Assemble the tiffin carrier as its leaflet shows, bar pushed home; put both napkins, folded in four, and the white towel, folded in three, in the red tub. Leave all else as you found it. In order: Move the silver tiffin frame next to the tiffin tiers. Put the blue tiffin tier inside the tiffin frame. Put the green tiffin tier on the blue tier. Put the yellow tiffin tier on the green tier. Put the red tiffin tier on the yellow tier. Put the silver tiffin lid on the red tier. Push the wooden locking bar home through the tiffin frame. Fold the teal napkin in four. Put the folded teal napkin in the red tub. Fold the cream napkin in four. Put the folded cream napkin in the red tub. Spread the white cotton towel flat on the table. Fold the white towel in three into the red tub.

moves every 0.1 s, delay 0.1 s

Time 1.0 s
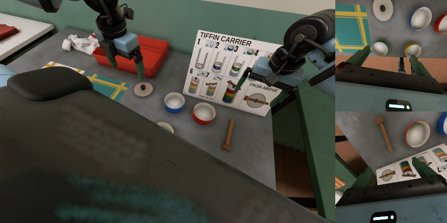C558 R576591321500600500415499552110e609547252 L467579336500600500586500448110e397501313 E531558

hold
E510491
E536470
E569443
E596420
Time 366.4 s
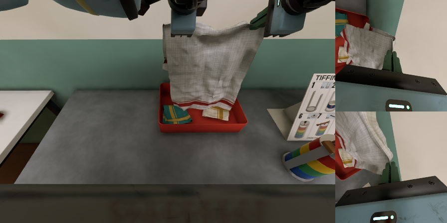C552 R562535355500561579499421561002e625518272 L508535353499561579500421561002e433506295 E500552

R500493483 L499493483
R500496481 L500496482
R500498481 L500497481
R500499482 L501499482
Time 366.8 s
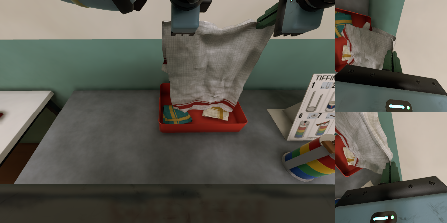C552 R562532348500561579499421561002e627517269 L508532345499561579500421561002e432503294 E500552

R500499484 L500500484
R500499489 L500500488
R500500493 L500499493
L500500497
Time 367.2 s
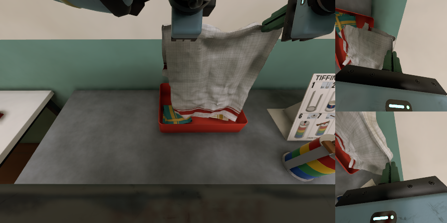C552 R562532342500561579499421561002e630518267 L508532339499561579500421561002e431501293 E500552

R500500499
L500500500
hold
hold
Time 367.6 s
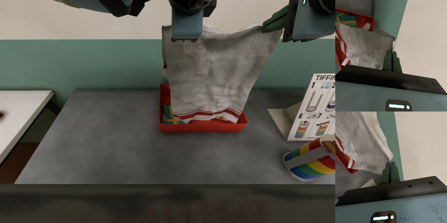C552 R562532341500562579499421562002e630518266 L508532339499561579500421561002e431501292 E500552

hold
hold
hold
hold
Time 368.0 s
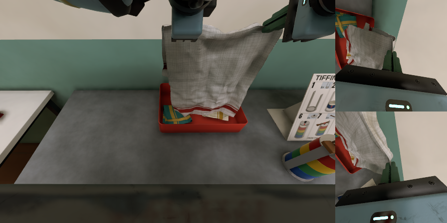C552 R562532341500562579499421562002e630518266 L508532339499561579500421561002e431501292 E500552

hold
hold
hold
hold
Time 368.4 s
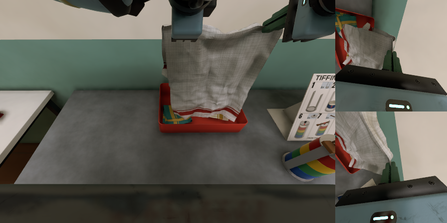C552 R562532341500562579499421562002e630518266 L508532339499561579500421561002e431501292 E500552

hold
hold
hold
hold
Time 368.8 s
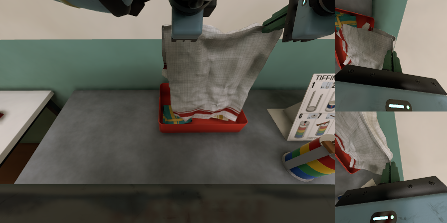C552 R562532341500562579499421562002e630518266 L508532339499561579500421561002e431501292 E500552

hold
hold
hold
hold
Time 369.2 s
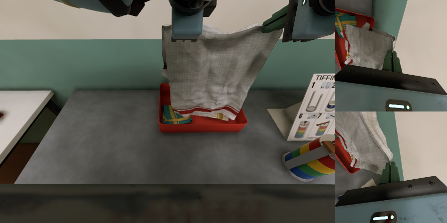C552 R562532341500562579499421562002e630518266 L508532339499561579500421561002e431501292 E500552

hold
hold
hold
hold
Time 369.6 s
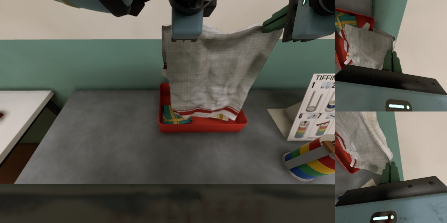C552 R562532341500562579499421562002e630518266 L508532339499561579500421561002e431501292 E500552

hold
hold
R500502499500500501500 L500501499
R500503498 L500503497
R500506497 L500506496
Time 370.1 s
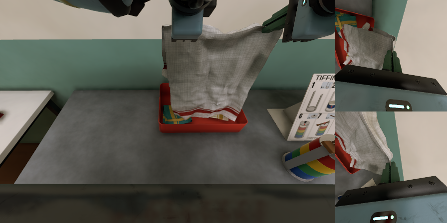C552 R562532341499562579499421562002e630518266 L508532338499561579500421561002e432501292 E500552

R500508495e502501497 L500508495
R500511496e502501497 L500511497
R500512498 L500512499
R500515501 L500514501
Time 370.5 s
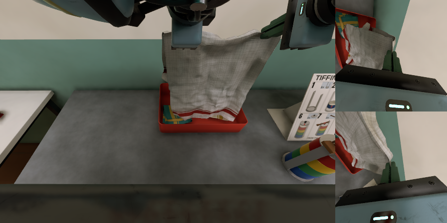C552 R562536340499561579500421561002e631519265 L508536337499561579500421561002e431503293 E500552

R500514504 L500514504
R500511506 L500511506
R500508508 L500507508
R500505511 L500506511
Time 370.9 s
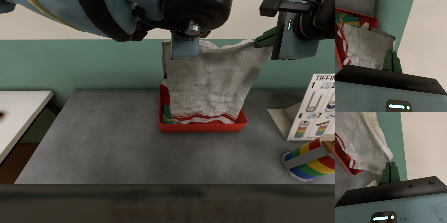C552 R562542341499562579500421562002e631521266 L508542339499561579500421561002e431506295 E500552

R500505514 L500505514
R500505515 L500505515
R500505514 L499505514
R500505513 L500505513
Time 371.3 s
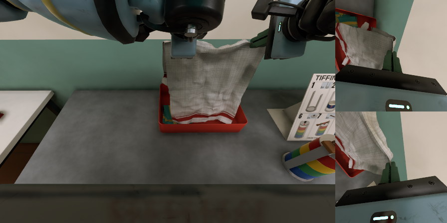C552 R562544347499562579500421562002e630522268 L508544344499562579500421562002e432508296 E500552

R500505513 L500505513
R500505513 L500506513
R500506512 L500506513
R500507512e497500504 L500506512
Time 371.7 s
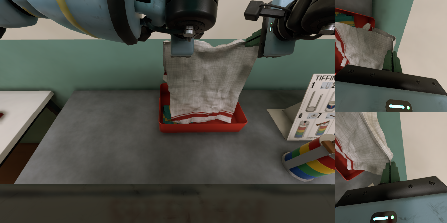C552 R562546353499562579500421562002e628524272 L508546350499562579500421562002e432511297 E500552

R500507512e496498504 L500506511
R500507511e497502505 L500507511
R500507510e497505506 L499508511
R500508510e497503505 L500508511
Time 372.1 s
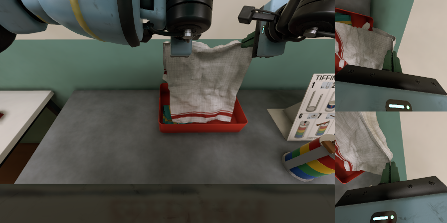C552 R562549357499562579500421562002e627524273 L508549355499562579500421562002e433512298 E500552

R500509511 L500509510
R500509510 L500509510
R500509510 L500509510
R500510510 L500510510
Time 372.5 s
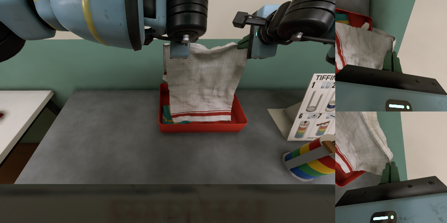C552 R562553362499562579500421562002e626525275 L508553359499562579500421562002e433515299 E500552

R500510509 L500510510
R500510509 L500510509
R499511509 L500510509
R500511508 L500511507
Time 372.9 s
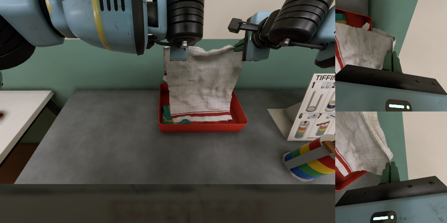C552 R562557366499562579500421562002e624527277 L508557363499562579499421562002e434518300 E500552

R501509506 L500510506
R500506504 L500506504
R500504502 L500503503
hold
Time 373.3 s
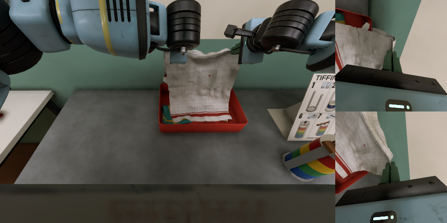C552 R562561369499562579500421562002e623529279 L508561366499561579499421561002e435521301 E500552

L500501500
hold
hold
hold
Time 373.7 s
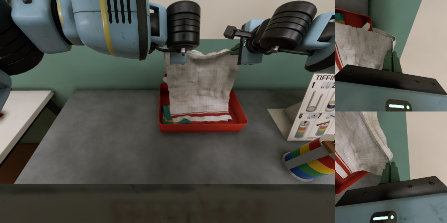C552 R562561369499562579500421562002e623529279 L508561367499561579499421561002e435521301 E500552

hold
hold
hold
hold
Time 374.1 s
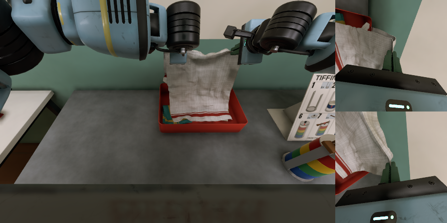C552 R562561369499562579500421562002e623529279 L508561366499562579499421562002e435521301 E500552

hold
R500503503 L500502503
R500506506 L500506506499500500500
R499510511499500500500 L500511510e504503501
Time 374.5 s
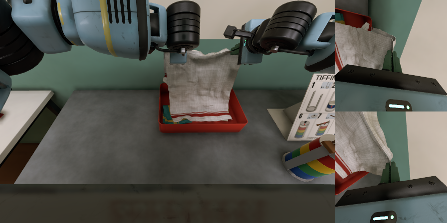C552 R562562370499562579500421562002e623529279 L508562367499561579499421561002e435521301 E500552

R500513514 L500513514
R500515514499500500500 L500514515499500500500
R500516514499500500500 L500516514
R500516514499500500500 L500516513499501500500
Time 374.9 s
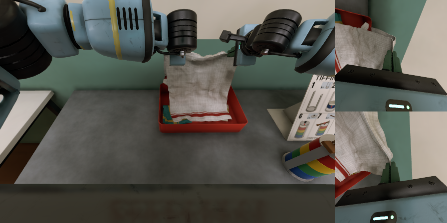C552 R562568376499563578500422563002e620532283 L508568373499563577499423563002e437525302 E500552

R501516513498500500500e493503507 L500516513499501500500
R500516512498500500500e492502507 L500516512498500500500
R500516511498500500500 L501517512
R500517511498500500500 L501517512498500500500
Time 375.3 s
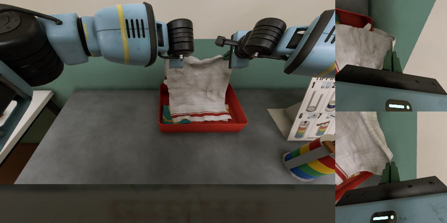C552 R562574381500565576500424565002e617534285 L508574378500565576500424565002e439529303 E500552

R501519511498500500500 L501519511497500500500
R501518511497500500500 L500517510497500500500
R501517509497500500500 L501517509497500500500
R501514506498500500500 L501514507498500500500
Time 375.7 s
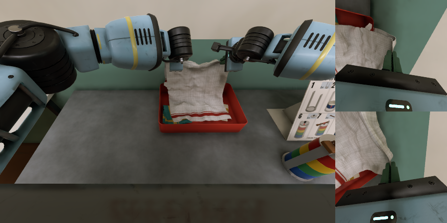C552 R562583386500568573500427568002e613538289 L508583383499568573500427568002e443535304 E500552

R501509504499500500500 L500510504499500500500
R500504502499500500500 L500504502
R500502501
hold
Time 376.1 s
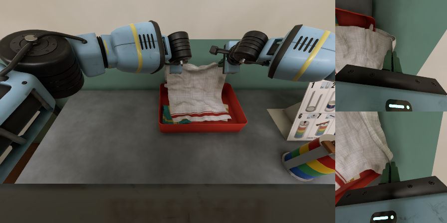C552 R562587388499570572500428570002e612539290 L508587385499569572500428569002e445537304 E500552

hold
hold
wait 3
R500501499 L500502499499499499500
R501503498 L500504498
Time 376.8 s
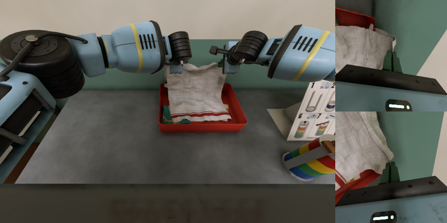C552 R562587388499570572500428570002e612539290 L508587385500570572500428570002e445537304 E500552

R501507496498500500500 L500507496498499500500
R501510494498499500500 L501509494
R501511492498499500500 L502511492498500500500
R502511491498499500500 L502511489498499500500
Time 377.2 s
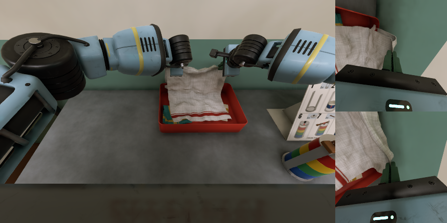C552 R563591385499571570499430571002e613540289 L509591383499572570499430572002e445539304 E500552

R501510489498499500500 L501510487498499500500
R502510487498499500500 L502510486498499500500
R502509486498500500500 L501510486498499500500
R502509487498500500500 L502509485498499500500
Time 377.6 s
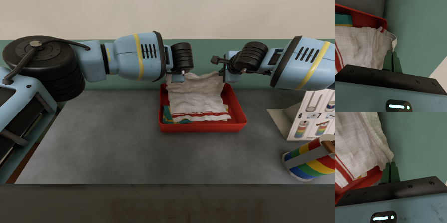C552 R564595380498573568498432573002e616541287 L510595377498574568498432574002e444540304 E500552

R501509487498499500500 L501509486498499500500
R501509488498499500500e505499496 L501510487498499500500
R501510488498499500500 L502510487
R501510488498499500500 L502510487498499500500
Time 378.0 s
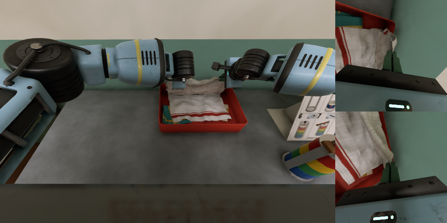C552 R564598376497575566498434575002e618542286 L510599371497575566497434575002e443540304 E500552

R502511488 L501510487498499500500
R501512489498499500500 L502512487498499499500
R501512489 L501512488498499500500
R501511490498500500500 L501512488497500500500
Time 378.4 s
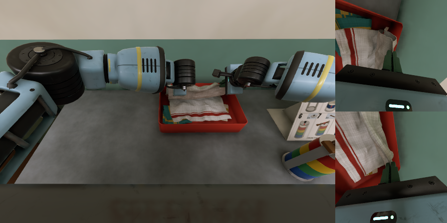C552 R565603370497577564497436577002e620543284 L511603366497577564496436577002e442542305 E500552

R502512489497500500500 L502512488497500500500
R501512489497499500500 L501512488498499500500
R501512489498499499500 L502512488498499500500
R501512489498499499500 L502512488498499500500
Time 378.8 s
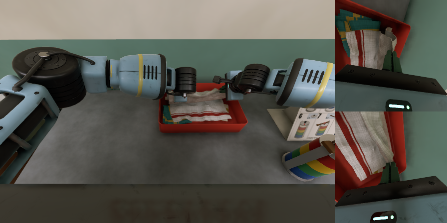C552 R565608366496579561496438579002e622545282 L511608360496579561495439579002e442544305 E500552

R501512489497500500500 L501512488497500499500
R501512490497500500500 L501512488497500500500
R501512490498499500500 L500512489497499500500
R501512490498499500500 L501513489
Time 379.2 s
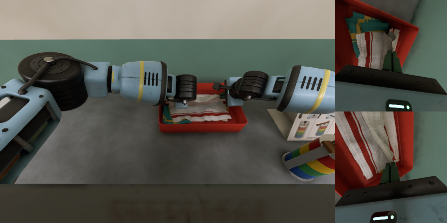C552 R566614361497581558495441581002e623547281 L512613355496581558495442581002e442547305 E500552

R501512490497500500500 L501513489497499500500
R501513490497500500500e501500499 L502512489497500500500
R501513490497499500500 L501512489497500499500
R501512490497499500500 L501513489497499499500
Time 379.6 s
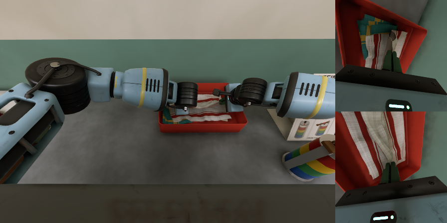C552 R566619357496583555494445583002e624548280 L513619350496584555494445583002e443550304 E500552

R501512489497500500500 L501512489497499500500
R501512489497500500500 L502512489497500500500
R501511491 L501511490497500500500
R500510492498499499500 L500510491
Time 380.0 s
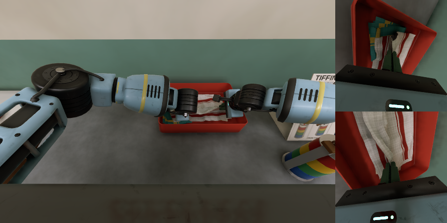C552 R567625352496586552494448585002e625550279 L513625345496586551493449586002e443553304 E500552

R500507494 L500507494499500500500
R500504497498500500500 L500504497499500500500
hold
R500500500
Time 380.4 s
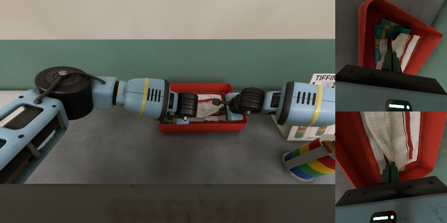C552 R567627350496587549493450587002e625551279 L513627344496587550493450586002e443554304 E500552

R500500500 L500500500
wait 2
R500501499 L500502499499499499500
R500503498 L500504498
R500504497499500500500 L500505497498500500500
R500505497498500500500 L500505497
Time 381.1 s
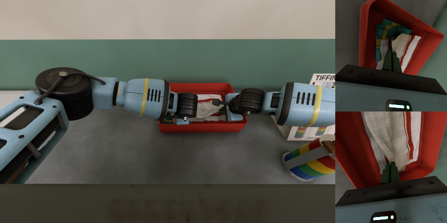C552 R567628350496587550493450587002e625551279 L513628343496587549492451587002e443555304 E500552

R500505497498500500500 L500505497498500500500
R500505497498500499500 L500506496498500500500
R500505497498500499500 L500505497498500500500e501499500
R500504498 L500504498
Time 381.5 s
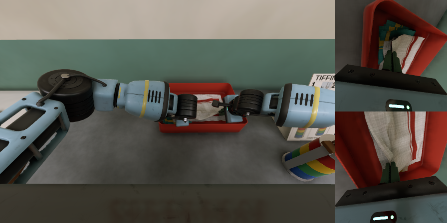C552 R567630349496588547493453588002e625551279 L513630342496589546493453588002e443556304 E500552

R500502499499500500500 L500501499499500500500
R500501499
hold
hold
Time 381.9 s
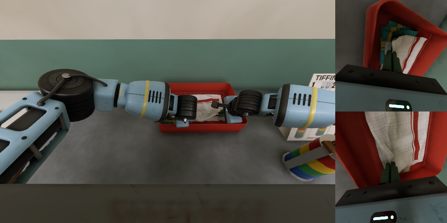C552 R567631348497589546493454589002e624552279 L513631341496589545493455589002e444556304 E500552

R500500500500500500509 L500500500500500500510
hold
hold
hold
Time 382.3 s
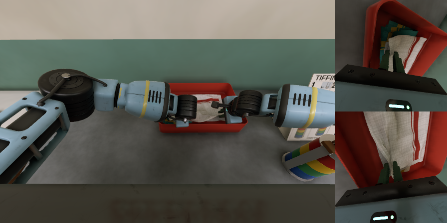C552 R567631348497589546493454589011e624552279 L513631341496589545493455589012e444556304 E500552

R500500500500500500506 L500500500500500500506
hold
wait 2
R500499500 L500499499
R500496499 L500497498
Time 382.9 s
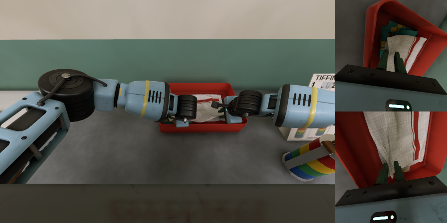C552 R567631348497589546493454589017e624552279 L513631341496589545493455589018e444556304 E500552

R501493497500500500504 L500494497500500500504
R501492495 L500491496
R500489494500500500505 L501489495500500500507
R500486493 L501487493
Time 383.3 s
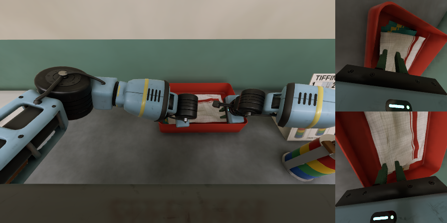C552 R567627346497589546493454589026e626550278 L513627339496589545493455589026e443554304 E500552

R501484492500500500504 L500484492500500500504
R501482491 L501481491
R500485492e505490495 L501485492
R500492496 L500493496
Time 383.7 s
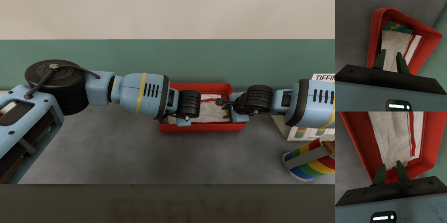C552 R567620343497589546493454588030e629547275 L514620336496589545493455589030e442550305 E500552

L500499499
hold
hold
R500497498 L500496498
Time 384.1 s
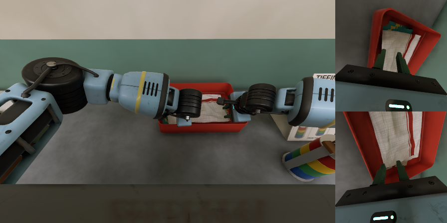C552 R567619342497589546493454589030e629546275 L514619335496589545493455589030e442549304 E500552

R500492496 L500492496
R501488495 L499489495
R502487494500500500509 L498488494500500499509
R502485493 L496486493
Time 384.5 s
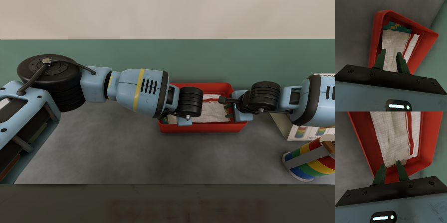C552 R568615340497589546493454589035e630544273 L513615333497589545493455589037e440547305 E500552

R502484493500500500513 L494484492500499500512
R503482493 L492483492
R504480493500500500511 L490482492500500500510
R504479492 L487482492
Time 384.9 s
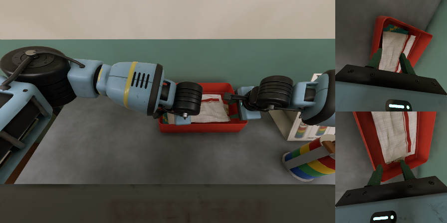C552 R569608337497589546493454588055e632543270 L510609330497589545492455589056e438544305 E500552

R505478493500500500510 L484481491500500500511
R506478493 L481482491
R507477494500500500511 L478482492499500501511
R507477494e504490490 L474482493
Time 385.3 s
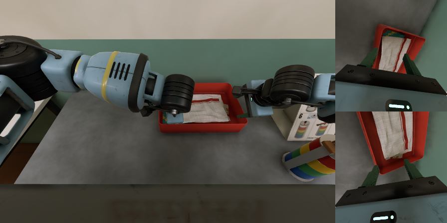C552 R571599334496589546493454588076e635540266 L503601326497589545492454589077e430539304 E500552

R509477495500500500510 L472481493500500500510
R509477496 L470482493
R509478496499500500510 L467485493499500500510
R510477497 L465484494
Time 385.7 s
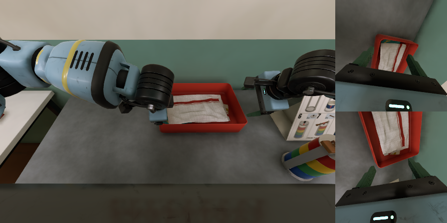C552 R575589332496589546493454588097e638537261 L491593323497589545493455589098e418534302 E500552

R510478498500501500508 L465485495500499500508e466489486
R510480498 L465486495e466489484
R510481498 L466488496
R510483499 L468489497
